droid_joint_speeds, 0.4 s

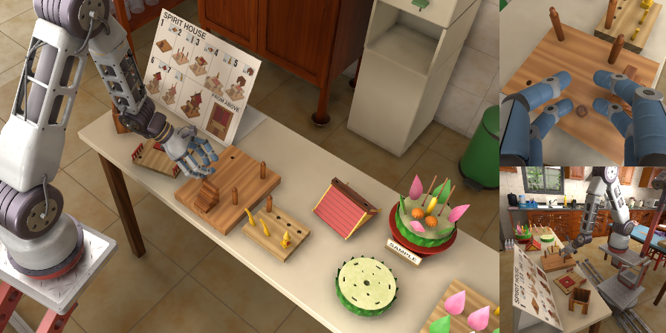R joints 3 34 137 76 -42 80, 690 -189 910, 23 -67 -71, -95 -31 -2, 24, tips 18 -20 147, 18 20 147, -18 20 146, -18 -20 146. Torso joints 445. Base. Camera -48 -718 1997, 56 30 -77, 48 -88 1

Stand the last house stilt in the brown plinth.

[0.45, -0.16, -0.08, -0.20, 0.15, -0.31, 0.78, 0.000, -0.003, 0.000, 0.000, 0.003, 0.000, 0.000, 0.004, 0.000, 0.000, -0.003, -0.001, 0.000, 0.000, 0.000, 0.000]
